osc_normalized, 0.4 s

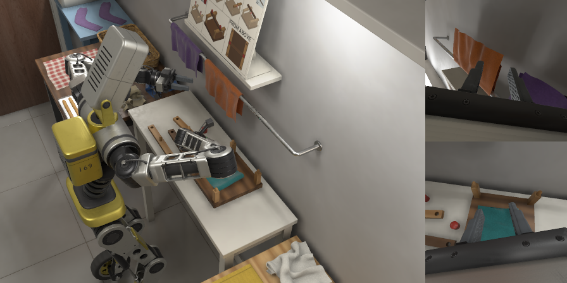R 435 -124 171, 76 6 -65, 26 -94 22, 44. L 454 176 267, 70 -71 0, 71 70 0, 44. Base. Camera -246 -1232 1485, 36 61 -70, 87 -49 1

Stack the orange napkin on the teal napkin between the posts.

[0.004, -0.098, 0.151, 0.257, -0.237, 0.249, 0.19, 0.000, 0.000, 0.000, 0.000, 0.000, 0.000, 0.20, 0.000, 0.000, 0.000]
